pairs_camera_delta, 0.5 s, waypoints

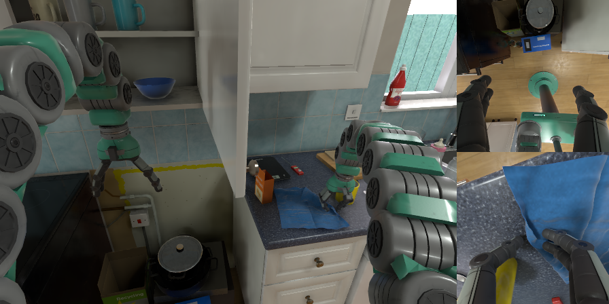R 396 205 907, 1 82 57, -100 -2 5, 30, tips 0 -24 146, 12 23 147, -12 23 147. L -255 92 610, 0 89 46, 100 -3 6, 126, tips 0 75 145, 12 -74 147, -12 -74 147. Camera 1521, 0 -89 -46

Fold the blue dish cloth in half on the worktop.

R: position x=+23 y=+0 z=-2 grip=+1 thumb thumb_x=+0 thumb_y=+0 thumb_z=+0 index index_x=+0 index_y=+0 index_z=+0 middle middle_x=+0 middle_y=+0 middle_z=+0
